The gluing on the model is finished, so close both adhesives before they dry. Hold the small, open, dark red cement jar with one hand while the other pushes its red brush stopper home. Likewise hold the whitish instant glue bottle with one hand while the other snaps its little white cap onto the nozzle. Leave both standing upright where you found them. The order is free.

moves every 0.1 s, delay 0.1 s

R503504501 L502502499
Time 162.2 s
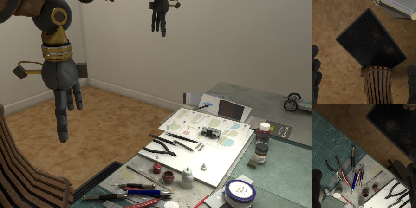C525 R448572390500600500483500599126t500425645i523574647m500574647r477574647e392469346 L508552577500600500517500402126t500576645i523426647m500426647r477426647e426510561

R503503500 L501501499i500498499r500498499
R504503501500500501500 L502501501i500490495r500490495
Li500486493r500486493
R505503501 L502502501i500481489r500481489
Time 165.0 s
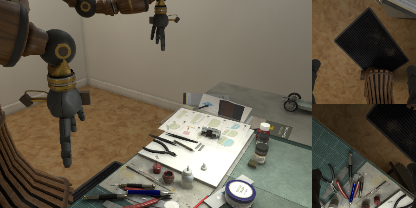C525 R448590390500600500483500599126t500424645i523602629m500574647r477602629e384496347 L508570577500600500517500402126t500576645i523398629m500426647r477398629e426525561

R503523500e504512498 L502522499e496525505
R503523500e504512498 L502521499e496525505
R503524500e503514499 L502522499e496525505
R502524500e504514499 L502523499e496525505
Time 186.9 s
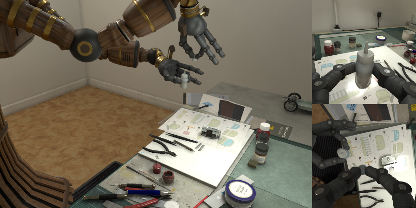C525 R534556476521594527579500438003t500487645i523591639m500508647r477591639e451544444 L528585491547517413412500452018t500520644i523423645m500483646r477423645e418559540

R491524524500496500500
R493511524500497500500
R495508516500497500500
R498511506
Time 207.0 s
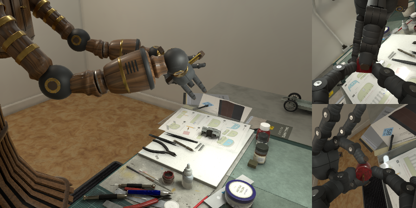C525 R528580485523550583564557448019t500480644i523587641m500517646r477580645e432566426 L528581490544515412424559472018t500519644i523405636m500483645r477405636e419558540

Li500503502r500503502
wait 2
Li500503502r500503502
Rt500515494m500480492r500499500
L503502500
hold
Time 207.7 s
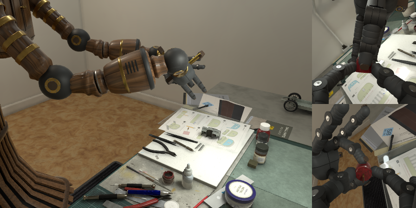C525 R528580485523550583564557448019t500480644i523587641m500517646r477579645e432566426 L528581490544515412424559472018t500518644i523412641m500483646r477412641e419558540

hold
Rt500511496m500485495r500499500
Rt500504499m500495499r500499500
Rt500499500m500501500r500501500
Rt500498500m500502500r500501500
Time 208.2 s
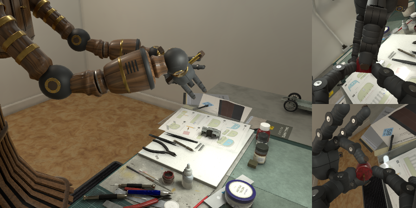C525 R528580485523550583564557448020t500480644i523587641m500518646r477578645e432566426 L528581490544515412424559472018t500518644i523413641m500483646r477413641e419558540

Rt500497500m500503500
Rt500496500m500504500
Rt500495500i500508495m500505500r500511494
Ri500511492m500504500r500514492
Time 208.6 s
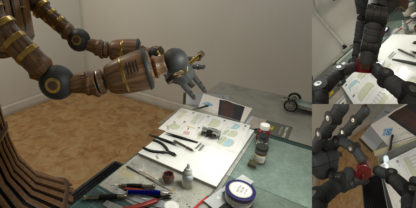C525 R528580485523550583564557448028t500476645i523587641m500522646r477579645e432566426 L528581490544515412424559472018t500518644i523413641m500483646r477413641e419558540

Rt500498500i500511492r500514492
Ri500508494r500513491
R501501499i500506495m500501500r500510492 L503503500
R501499496 L501504506
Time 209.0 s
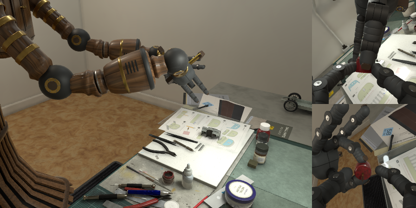C525 R528580485523550583564557448033t500473645i523599632m500525647r477597634e432566426 L528581490544515412424559472018t500518644i523413641m500483646r477413641e419558540

R500497491t500496500m500505500r500504496 L500505512501500498500
R498492484t500493500m500507500 L500503510505502494500
R497487479499500500500i500501499 L501499504508504489500
R497481477498500500500 L502497501509505486500
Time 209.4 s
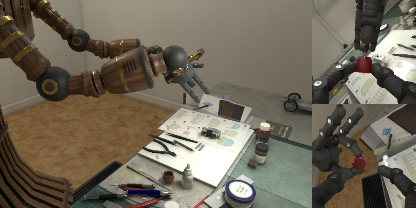C525 R527576480523551583564557448043t500469645i523602630m500530647r477602629e432566423 L527581494544516411428565476018t500518644i523413641m500483646r477413641e419559542

R497476476496500499500 L502498500509506486500
R498472479495500498500 L502498500510506486500
R498470482495500499500 L502498499510505486500
R498470480495500499500 L502496498509506486500
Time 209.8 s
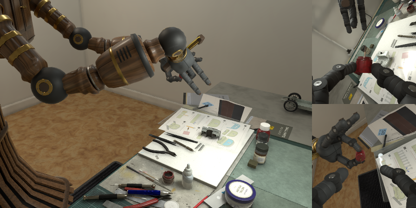C525 R525564470525555579564552444047t500467645i523601630m500532647r477602629e432564415 L527579494540520410443582493018t500518644i523413641m500483646r477413641e420557543

R497474476495500499500 L502497498509506486500
R496481471495500499500 L503497498509506485500
R495488467495501499500 L503497497509506485500
R495495465495501499500 L502497497509506486500
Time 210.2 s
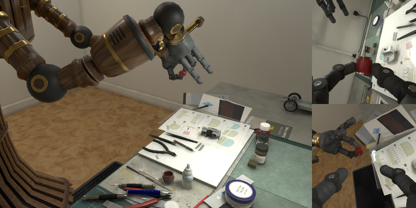C525 R522553459527561574565546439047t500467645i523601630m500532647r477602629e434560407 L527577494537523410464593509018t500518644i523413641m500483646r477413641e422556543

R495500464495500498500 L502497498509506486500
R495502463495500499500 L503497498509506486500
R494503463495500499500 L503497497509507486500
R494502463495500499500 L503497497509507486500
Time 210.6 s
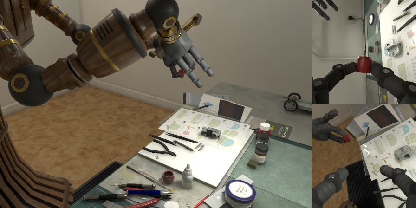C525 R519552443529567569565539435047t500467645i523601630m500532647r477602629e430556394 L527575493534527410487596524018t500518644i523413641m500483646r477413641e423554543

R495502463495500499500 L503497497509507486500
R495502463495500499500 L502497497509507486500
R495502463495501499500 L502497498508507486500
R495502463495501498500 L503498498508507486500
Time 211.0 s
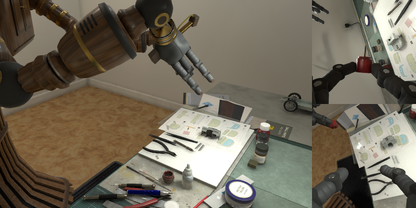C525 R516552427530571563565533432047t500467645i523601630m500532647r477602629e424551381 L527573492530532410512592537018t500518644i523413641m500483646r477413641e425552542

R494502463495500498500 L503497497508507486500
R495507464495500499500 L502497497508507486500
R495513466495500499500 L503497498509508486500
R497522473495501499500 L503497498509508486500
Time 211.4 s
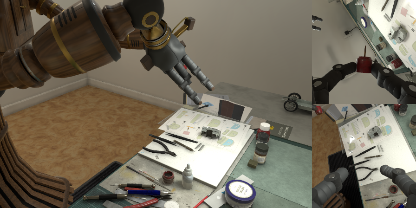C525 R512554411533575557566525429047t500467645i523601630m500532647r477602629e417544369 L527571491528537411536581545018t500518644i523413641m500483646r477413641e426550541

R499531481495501499500 L503497497508508486500
R500536488495501499500 L503497497508508486500
R500538492495501499500 L503497497508508486500
R501539494495500498500 L503497497508508486500
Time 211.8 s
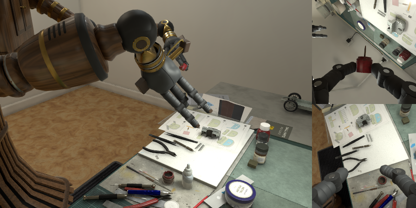C525 R511567403535579551565519426047t500467645i523601630m500532647r477602629e410543364 L527568490526542413559564549018t500518644i523413641m500483646r477413641e428547541

R501539494495500498500 L503497497508509486500
R501538494494501499500 L503497497508509487500
R501539494494501499500 L503497497508509487500
R501538494495501498500 L503496497508509486500
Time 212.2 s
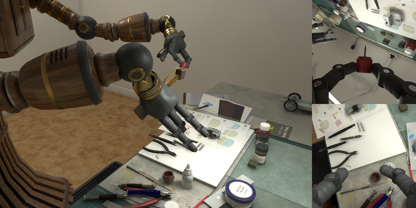C525 R510583401537582544565511425047t500467645i523601630m500532647r477602629e406549367 L527566489524547415578544546018t500518644i523413641m500483646r477413641e429545539

R500539494495501499500 L502497497508509487500
R500539494495501499500 L502497497507509487500
R501538494495501498500 L503497497507509487500
R501534494495500499500 L503497497508509487500
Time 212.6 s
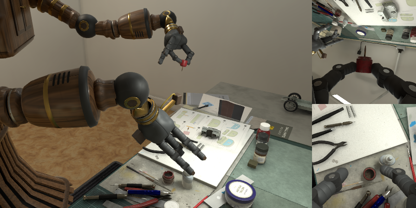C525 R510600399539584537565504424047t500467645i523601630m500532647r477602629e403556371 L527564489523551417590521537018t500518644i523413641m500483646r477413641e430543538

R501530495495500499500 L503497497507509488500
R501522496497501499500 L503498497505507491500
R501515497498501500500 L503500498504505494500
R502508498 L502501499
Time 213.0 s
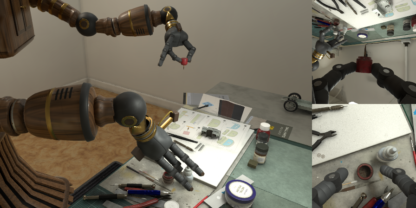C525 R509611397541585532564499423047t500467645i523601630m500532647r477602629e402560375 L527562488522555420596502527018t500518644i523413641m500483646r477413641e431541537

R502504499
hold
hold
R502511499
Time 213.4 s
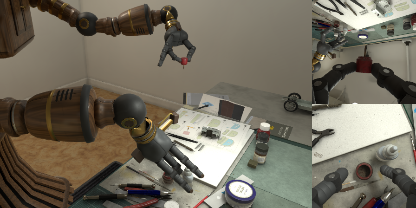C525 R509612397541586532564498423047t500467645i523601630m500532647r477602629e402561376 L527562488521556420597500526018t500518644i523413641m500483646r477413641e431541537

R502520498 L503502499
R502522498
R502520498
R501517499
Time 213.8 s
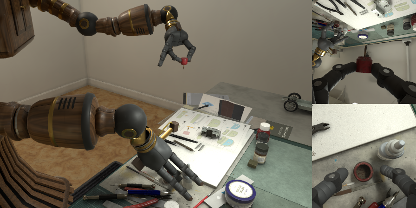C525 R510619397540586532564498423047t500467645i523601630m500532647r477602629e402563378 L527562488521556420597500526018t500518644i523413641m500483646r477413641e431541537

R501512499
R501507499
R502504499
hold
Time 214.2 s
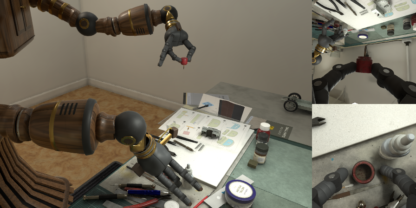C525 R509622397541586532564498423047t500467645i523601630m500532647r477602629e402565380 L527562488521556420597500526018t500518644i523413641m500483646r477413641e431541537

Rt500508500m500492500
Rt500512500m500488500
Rt500512500m500488500
Rt500502500m500498500
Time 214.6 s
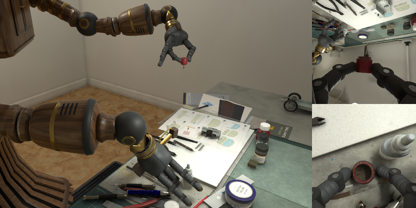C525 R510622397541586532564498423032t500474645i523601630m500524647r477602629e402565380 L527562488521556420597500526018t500518644i523413641m500483646r477413641e431541537

Rt500507498i500500499m500488496r500498502
Rt500517494i500497502m500473489r500496503
Rt500526489i500495504m500462480r500494505
Ri500495504m500465481r500494505
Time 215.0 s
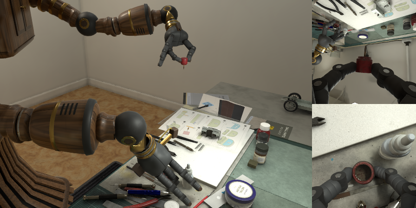C525 R510622397541586532564498423025t500477645i523597634m500520646r477600631e402565380 L527562488521556420597500526018t500518644i523413641m500483646r477413641e431541537

Rt500526489i500496503m500464481r500494505
Ri500497502r500493505
Ri500498501m500463480r500493504
Rr500493504
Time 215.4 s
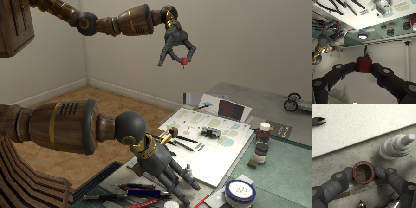C525 R510622397541586532564498423024t500478644i523589640m500520646r477592637e402565380 L527562488521556420597500526018t500518644i523413641m500483646r477413641e431541537

Ri500501499r500493504
R502497498
R502488498r500494503
R501478499500498500500r500494503
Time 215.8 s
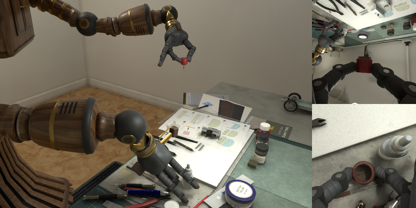C525 R510620397541586532564498423024t500478644i523584643m500520646r477585641e402564380 L527562488521556420597500526018t500518644i523413641m500483646r477413641e431541537

R502468500500495500500
R503463502500492500500r500496502
R504461504500489500500
R504460505501488500500
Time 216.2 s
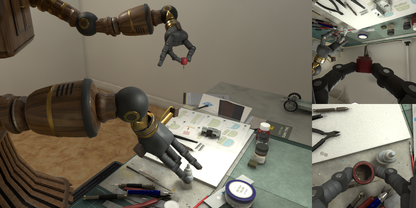C525 R510605398538586535571497429024t500478644i523584643m500520646r477579644e403559374 L527562488521556420597500526018t500518644i523413641m500483646r477413641e431541537

R505460506501488500500
R505460507500488500500
R505460506500488501500
R505461506500488501500
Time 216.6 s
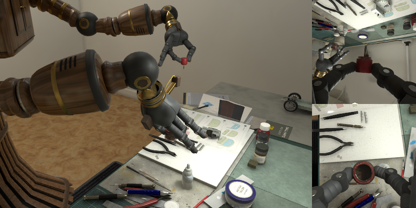C525 R511586401531586541583497444024t500478644i523584643m500520646r477578645e409553372 L527562488521556420597500526018t500518644i523413641m500483646r477413641e431541537

R505461508500488500500
R506464514500488500500
R509470522501488501500
R511480530501489501500
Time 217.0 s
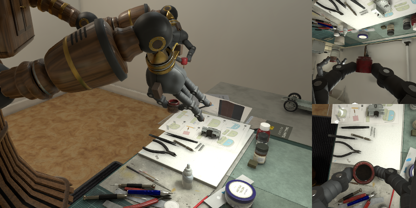C525 R512569407523586546592497460024t500478644i523584643m500520646r477578645e418549374 L527562488521556420597500526018t500518644i523413641m500483646r477413641e431541537

R513491536500489500500
R514499539500488500500
R514501540500488500500
R514501540500488500500
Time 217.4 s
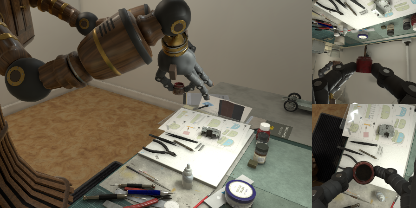C525 R517564423513585550597498477024t500478644i523584643m500520646r477578645e431551389 L527562488521556420597500526018t500518644i523413641m500483646r477413641e431541537

R513502540500488500500
R513502541500489500500
R514502541499489500500
R514502540499488500500
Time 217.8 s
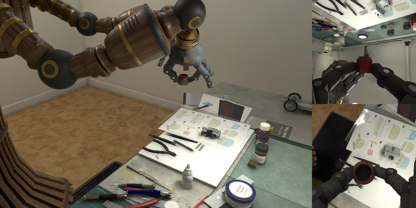C525 R523564442504585552600498495024t500478644i523584643m500520646r477578645e442551407 L527562488521556420597500526018t500518644i523413641m500483646r477413641e431541537

R513502540500488500500
R513505540500489500500
R513510539500489500500
R512518536500488499500
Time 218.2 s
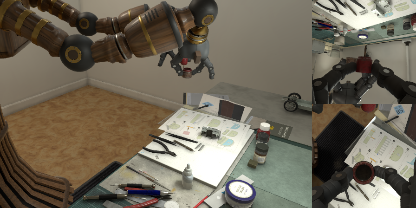C525 R528565460494586551599499514024t500478644i523584643m500520646r477578645e450544424 L527562488521556420597500526018t500518644i523413641m500483646r477413641e431541537

R511526531500488499500
R506527530500490500500
R500520532500492500500
R497512531500494499500 L502506499
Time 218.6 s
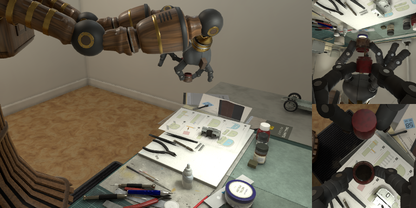C525 R530574473486585550596499529024t500478644i523584643m500520646r477578645e455537436 L527562488521556420597500526018t500518644i523413641m500483646r477413641e431541537

R495506526 L503513499
R497503517 L503516498
R500502506 L503514498
L503511498
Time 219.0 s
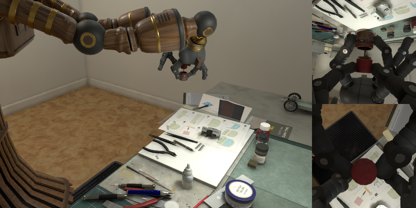C525 R528577485484586549594498534024t500478644i523584643m500520646r477578645e454538442 L527566488521556420597500526018t500518644i523413641m500483646r477413641e431541537

hold
hold
hold
hold
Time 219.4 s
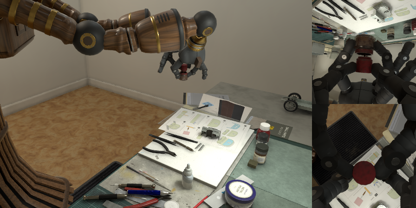C525 R528577485484586549594498534024t500478644i523584643m500520646r477578645e454538443 L527568488521556420597500526018t500518644i523413641m500483646r477413641e431542537

L503502499500501501500
hold
L503503498501500500500
R502502500 L502503497
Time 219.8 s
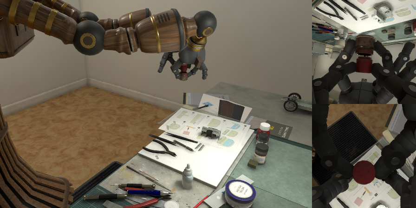C525 R528577485484586549594498534024t500478644i523584643m500520646r477578645e454538442 L527568488520556420597501525018t500518644i523413641m500483646r477413641e431541537

L502503497
L503504498501500501500
L503504499
hold
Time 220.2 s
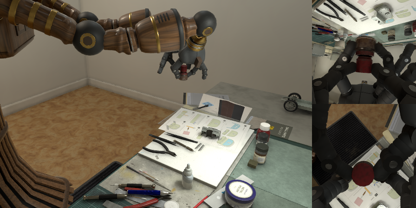C525 R528576485484586549594498534024t500478644i523584643m500520646r477578645e454538442 L527569487520557421597501525018t500518644i523413641m500483646r477413641e431541537

hold
hold
hold
hold
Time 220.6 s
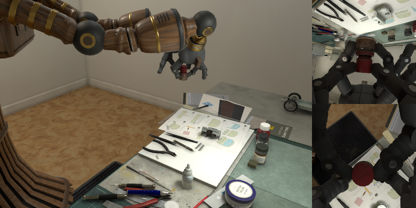C525 R528576485484586549594498534024t500478644i523584643m500520646r477578645e454538443 L527569487520557421597501525018t500518644i523413641m500483646r477413641e431541537

L503503499499500500500
L503505499
L503506500
L503505500
